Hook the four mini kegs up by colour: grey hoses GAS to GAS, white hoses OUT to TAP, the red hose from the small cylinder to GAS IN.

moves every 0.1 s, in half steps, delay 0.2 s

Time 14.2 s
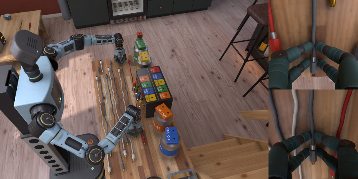C551 R495803407500600501599500516002t519490629i519508629m481513630r481487630e447750347 L468803570500600499401500484001t519509629i519492629m481488630r481514630e399732541

R496452497 L494452499
L494466499i500535473
R498484498 Lm500538472
hold
hold
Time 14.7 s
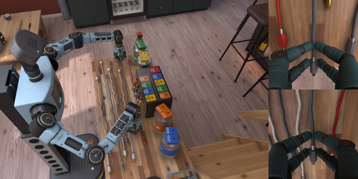C551 R495796407500600501599499516002t519490629i519508629m481513630r481487630e448748346 L468796570500600499401500484001t519509629i519492629m481488630r481514630e397729543

Lr500460472
R496498497 L498494498
R496488497 L496486497
R496474497502502500500 L496472497498500498500
R496446499507506497500 L495446493495504493500
R494422499511514494500 L495422487488506487500e472472519
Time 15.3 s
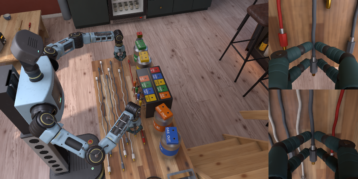C551 R495795407500600501599500516002t519490629i519508629m481513630r481487630e448748346 L468795570500600499401500484001t519509629i519492629m481488630r481514630e397729543

R495394493521526488500 L498398473476510477500e458466524
R497374485530540484500 L501386455464512468500e454468523
R499364473536550477500 L507380438453514463500e456476517
R502360464540556474500 L510380422445514462500e465482513
R504362452539558471500 L515382409440514463500e474488509
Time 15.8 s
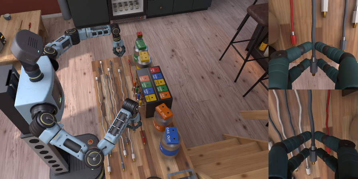C551 R495779407506599511600493503002t519490629i519508629m481513630r481487630e447745341 L468780567511599488401509488001t519509629i519492629m481488630r481514630e390723547

R508366440539558469500 L517388399438512466500e482490506
R510376433540558467500 L519396390435508470500e487500503
R511388429540556464500 L522406384434502474500e487506501
R517410428539554461500 L527424383433496480500e490510500
R526430434537550459500 L534440387434490482500i500535474e494518499
